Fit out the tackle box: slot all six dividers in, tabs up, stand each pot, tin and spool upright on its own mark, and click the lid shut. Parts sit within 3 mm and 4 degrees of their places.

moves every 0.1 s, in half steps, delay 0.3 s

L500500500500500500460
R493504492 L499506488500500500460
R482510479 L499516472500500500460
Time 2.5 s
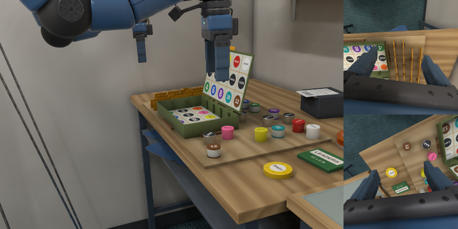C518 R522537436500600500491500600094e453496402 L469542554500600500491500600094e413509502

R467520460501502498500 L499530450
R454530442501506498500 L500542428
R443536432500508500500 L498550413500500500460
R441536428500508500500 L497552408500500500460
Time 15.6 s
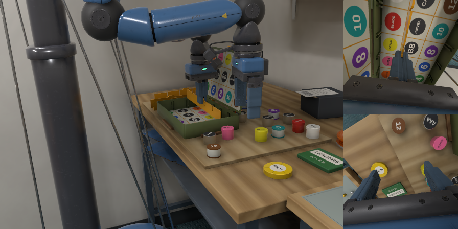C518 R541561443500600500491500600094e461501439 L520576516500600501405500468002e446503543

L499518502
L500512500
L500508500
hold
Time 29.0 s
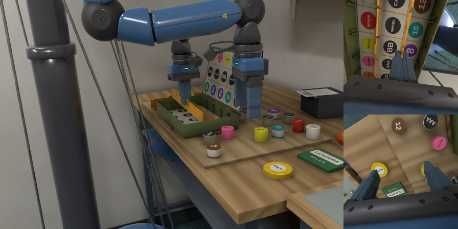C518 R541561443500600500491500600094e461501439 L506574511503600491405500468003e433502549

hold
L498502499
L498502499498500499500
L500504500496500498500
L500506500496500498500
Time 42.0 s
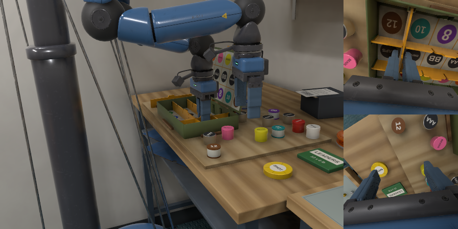C518 R541561443500600500491500600094e461501439 L519584494500600500468500595014e456503537

L499462502
L498456504
L496458507
L493466521
L486478540
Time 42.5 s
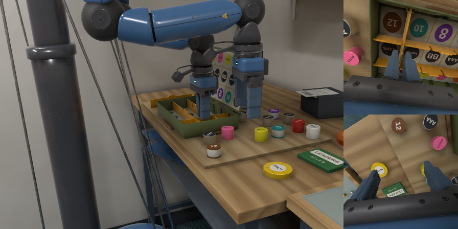C518 R541561443500600500491500600094e461501439 L519580494500600500468500595014e454503538

L477490565
L471498584
L467498593
L466496595
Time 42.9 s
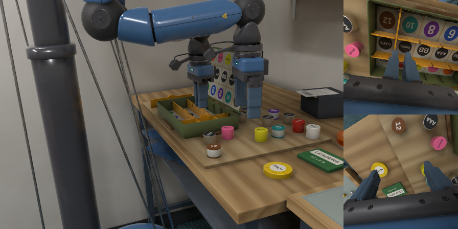C518 R541561443500600500491500600094e461501439 L517572499500600500468500595014e450503541

L466498595
L466500595
L467500596
L467502596
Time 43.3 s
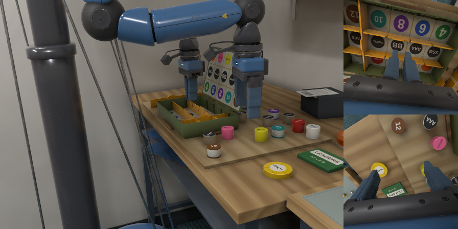C518 R541561443500600500491500600094e461501439 L511572516500600500468500595014e436502547

L467502596
L467502596
L469502592
L472504583
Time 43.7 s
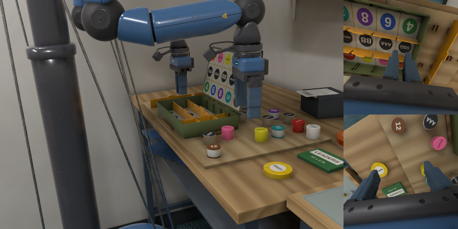C518 R541561443500600500491500600094e461501439 L502571539500600499468501595014e424500544

L479510561
L486518543
L494526524
L499526511
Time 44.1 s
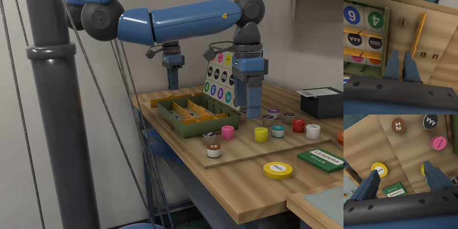C518 R541561443500600500491500600094e461501439 L495572559500600499468501595014e421499534

L500516504
hold
hold
hold
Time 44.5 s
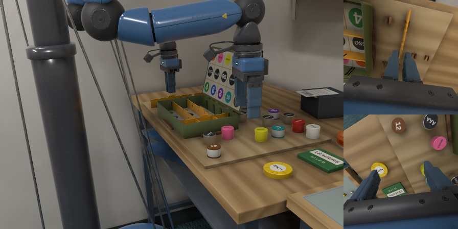C518 R541561443500600500491500600094e461501439 L493577565500600500468500595014e423499531

L500514500
L500530500
L500532500
L500526500
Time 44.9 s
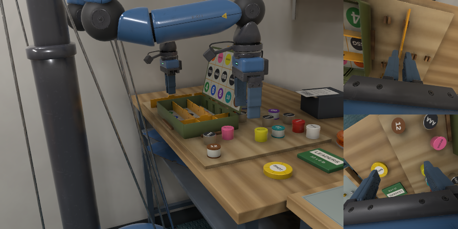C518 R541561443500600500491500600094e461501439 L493577565500600500468500595014e423499531

L500514500
hold
L500500500
L500500500500500500486
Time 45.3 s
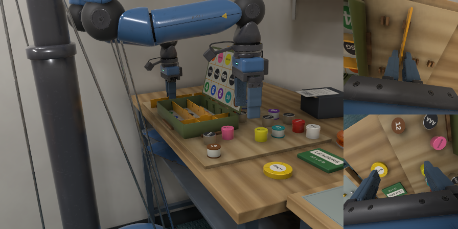C518 R541561443500600500491500600094e461501439 L493584565500600500468500595014e425500532

hold
hold
hold
hold
hold
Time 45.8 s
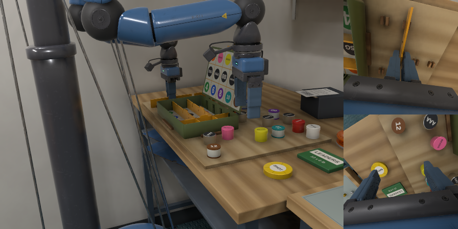C518 R541561443500600500491500600094e461501439 L493584565500600500468500595004e425500532

L498482499
L498462499
L500452496
L502450492
L507454479
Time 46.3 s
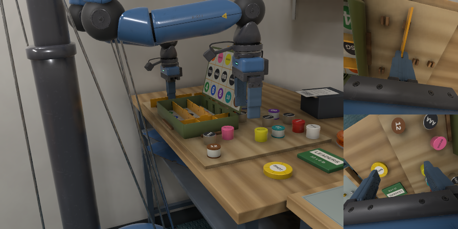C518 R541561443500600500491500600094e461501439 L493583565500600500468500595002e425500532

L511464463
L517476439
L525486418
L529494407
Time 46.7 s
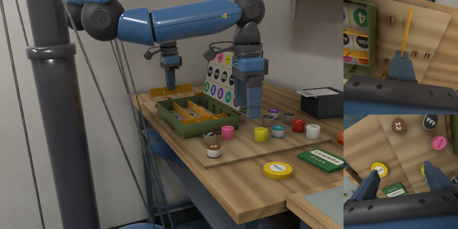C518 R541561443500600500491500600094e461501439 L494572563500600500468500595002e422499532

L531500403497500501500
L531500403
L534496402
L537496404499500502500
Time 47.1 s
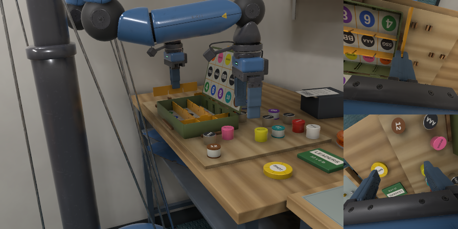C518 R541561443500600500491500600094e461501439 L499569546500600501468499595002e420499541

L538496407
L538492416
L534490427498500499500
L526498446499500497500
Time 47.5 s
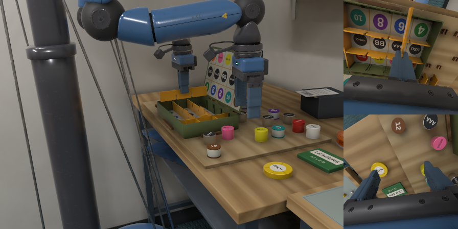C518 R541561443500600500491500600094e461501439 L506568525499600501468499595002e431502548

L519510465
L509518482
L503522495498500499500
L501514498
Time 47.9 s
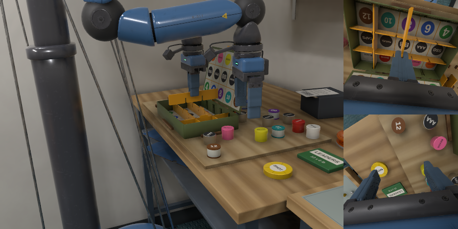C518 R541561443500600500491500600094e461501439 L513567510499600501468499595002e442503545

L500504500
L500500500
hold
hold
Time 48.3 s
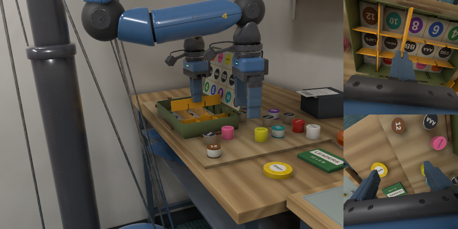C518 R541561443500600500491500600094e461501439 L514571507500600500468500595002e444503544

L500502500
L502506501
L502508501
L500510500
L500512500
L500514500
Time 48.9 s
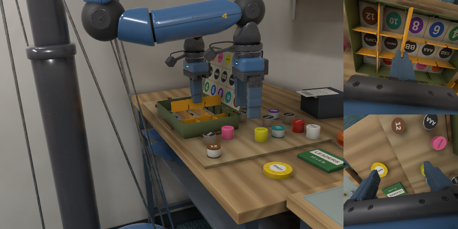C518 R541561443500600500491500600094e461501439 L515572507500600500468500595002e445503544

L500520500
L500524500
L500526500
L500526500
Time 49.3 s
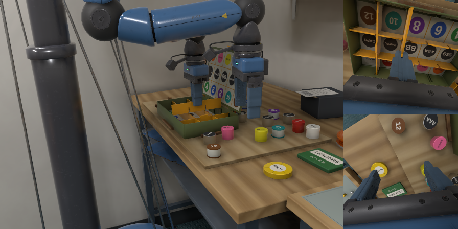C518 R541561443500600500491500600094e461501439 L515574507500600500468500595002e445503544

L500522500
L500518500
L500512500
L500506500
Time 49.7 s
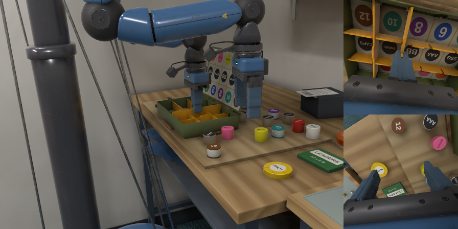C518 R541561443500600500491500600094e461501439 L515580507500600500468500595002e446503543

L500502500
hold
hold
L500500500500500500512
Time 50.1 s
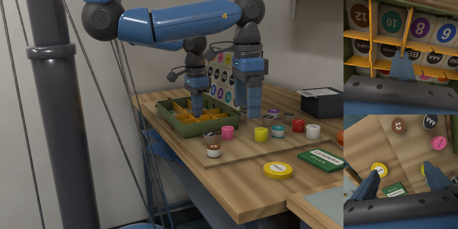C518 R541561443500600500491500600094e461501439 L515583507500600500468500595002e447503543

hold
hold
hold
hold
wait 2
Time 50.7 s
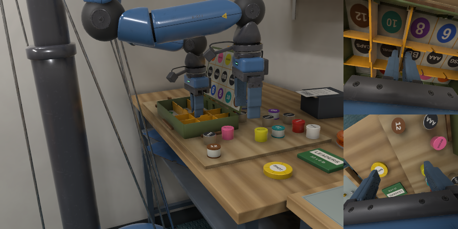C518 R541561443500600500491500600094e461501439 L515584507500600500468500595014e447503543

hold
L500482500
L500462500
L498456504
L497460510
L498468529
L498476551
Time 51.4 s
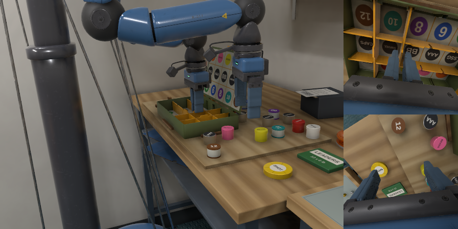C518 R541561443500600500491500600094e461501439 L515578507500600500468500595014e446503543

L496486575501500498500
L496492593
L498494603501500498500
L497494605502500496500
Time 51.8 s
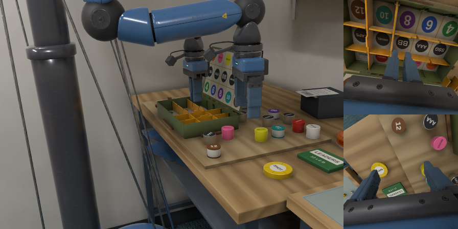C518 R541561443500600500491500600094e461501439 L514572516500600500468500595014e442503545

L498496603
L499494604
L502494603503500499500
L507496603504500497500
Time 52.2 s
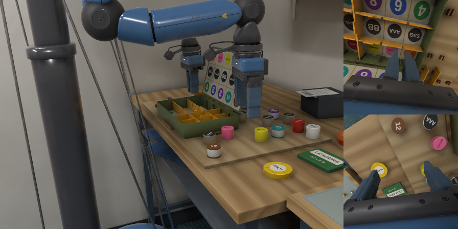C518 R541561443500600500491500600094e461501439 L513570538502600500468501595014e434502544

L515498596
L525502586
L541504572502500501500
L558506558501500503500
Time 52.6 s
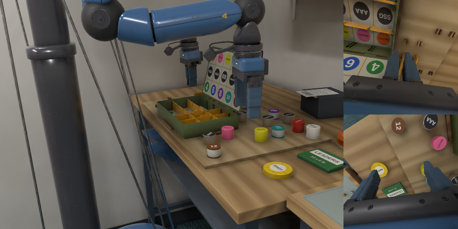C518 R541561443500600500491500600094e461501439 L514569560503600501468500595014e434502540

L571508545500500504500
L577510534
L562514524499500502500
L542520515499500502500
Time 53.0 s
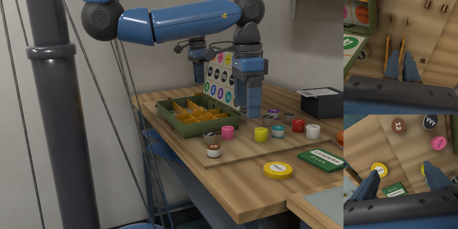C518 R541561443500600500491500600094e461501439 L524570575502600501468500595014e447503543

L521526507
L508526502
L502516501
hold
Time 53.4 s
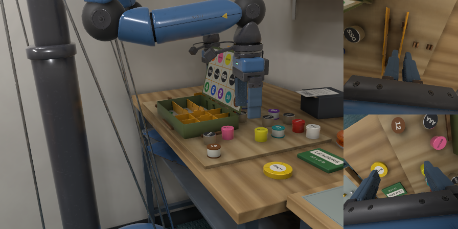C518 R541561443500600500491500600094e461501439 L536575580500600500468500595014e463502549

hold
L501514498
L501530498
L500532500
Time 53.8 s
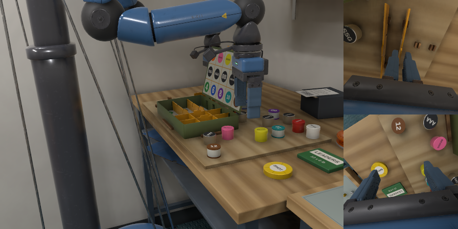C518 R541561443500600500491500600094e461501439 L537577580500600500468500595014e465501550

L500526500
L498514499
L498504499
hold
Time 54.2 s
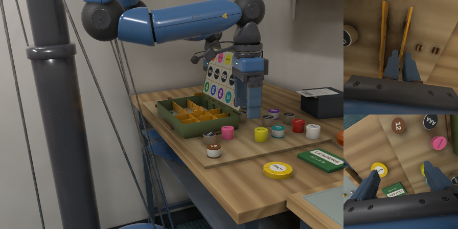C518 R541561443500600500491500600094e461501439 L537583580500600500468500595014e466501551

L500500500500500500486
hold
hold
hold
hold
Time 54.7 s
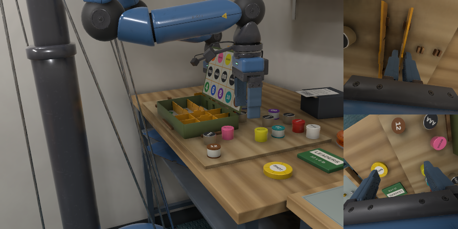C518 R541561443500600500491500600094e461501439 L537585580500600500468500595014e467501551

hold
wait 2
L500480500
L500460500
L495450497
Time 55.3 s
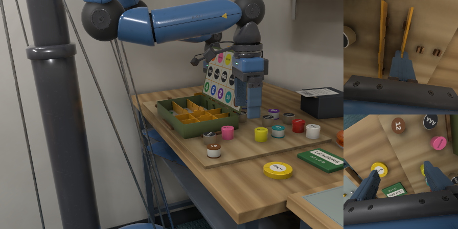C518 R541561443500600500491500600094e461501439 L537585580500600500468500595002e467501551

L488448496
L471452487500498500500
L449460477
L427470463500498500500
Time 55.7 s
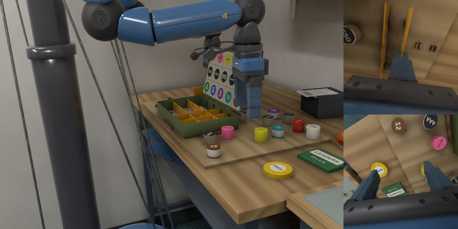C518 R541561443500600500491500600094e461501439 L537577580500600500468500595002e464501550

L413478451499498502500
L411486442499498502500
L415490434498496504500
L421490427498496504500
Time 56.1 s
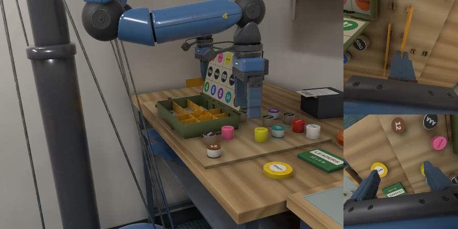C518 R541561443500600500491500600094e461501439 L526568575501600500467500594002e452503545

L432490423
L450494424499498502500
L472498424
L499502416500502500500
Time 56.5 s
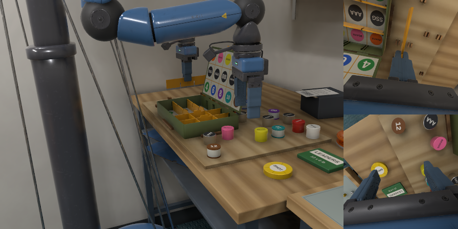C518 R541561443500600500491500600094e461501439 L510566563499600500465500594002e432502538

L520506407498504499500
L534506405498506499500
L541506411499506497500
L535512426
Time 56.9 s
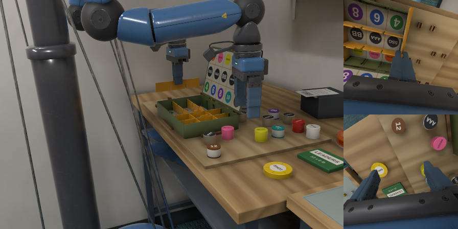C518 R541561443500600500491500600094e461501439 L501564543498600501464499593002e422500543

L525520448498502499500
L515526472
L507526488
L502516496
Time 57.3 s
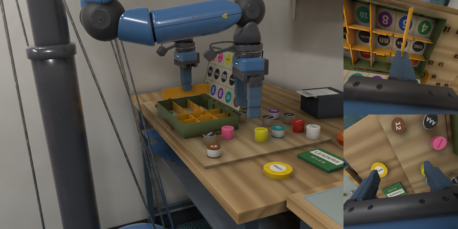C518 R541561443500600500491500600094e461501439 L507566526500600501468499595002e432502547

hold
hold
hold
L500502500
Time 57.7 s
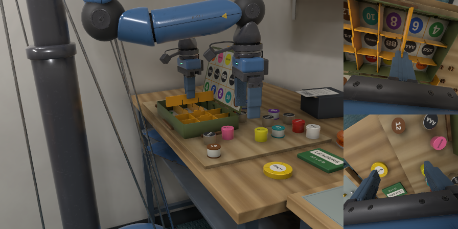C518 R541561443500600500491500600094e461501439 L510571520500600500468500595002e436502547

L502506501
L502508501
L500510500
L500512500
L500514500
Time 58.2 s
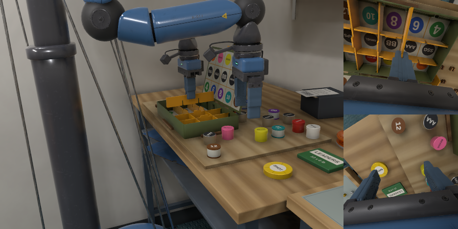C518 R541561443500600500491500600094e461501439 L510572520500600500468500595002e436502547

L500520500
L500526500
L500526500
L500524500
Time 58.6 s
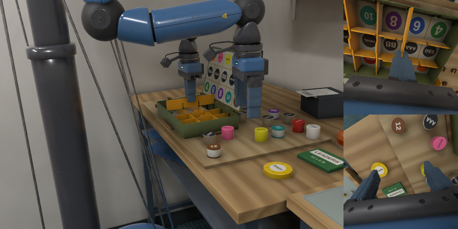C518 R541561443500600500491500600094e461501439 L510575520500600500468500595002e436502547

L500522500
L500518500
L500512500
L500508500
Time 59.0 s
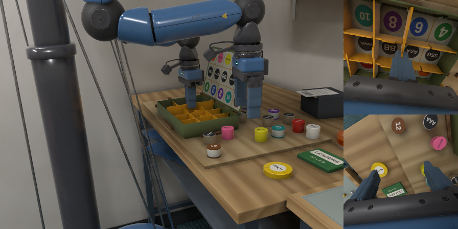C518 R541561443500600500491500600094e461501439 L510580520500600500468500595002e437503546

hold
hold
L500500500500500500512
hold
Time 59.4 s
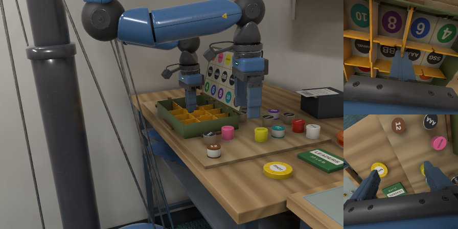C518 R541561443500600500491500600094e461501439 L510584520500600500468500595002e438503546

hold
hold
hold
hold
hold
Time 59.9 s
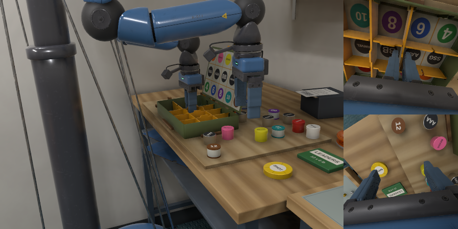C518 R541561443500600500491500600094e461501439 L510584520500600500468500595014e438503546

hold
L500482500
L500462500
L498456504
L499458511
L501466528
L504478548
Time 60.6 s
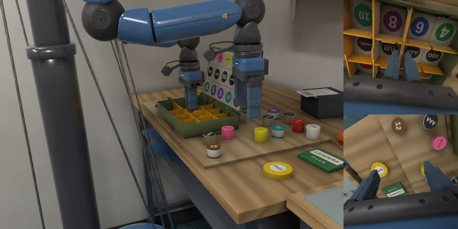C518 R541561443500600500491500600094e461501439 L511580520500600500468500595014e437503546

L505488573
L505496593
L505498602501498498500
L506496605
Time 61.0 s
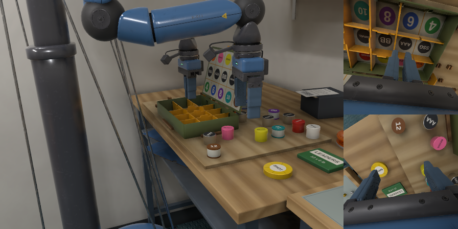C518 R541561443500600500491500600094e461501439 L511572526500600500468500595014e434502546

L508496604
L514496602
L523498594502498501500
L534502586
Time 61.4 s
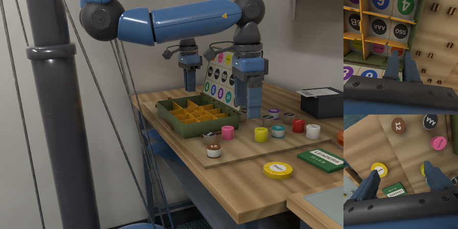C518 R541561443500600500491500600094e461501439 L512571545501600499467501595014e432502541

L546506567503500504500
L558508549502500505500
L570510530500500504500
L575508512
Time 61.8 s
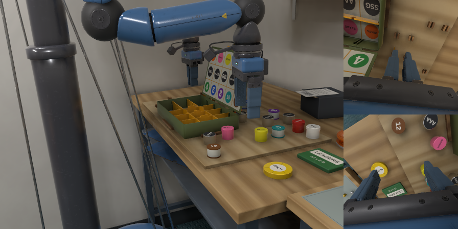C518 R541561443500600500491500600094e461501439 L516571569500600499467501594014e442503541

L567502493
L554498479501502498500
L536502474502502496500
L522510475501502494500
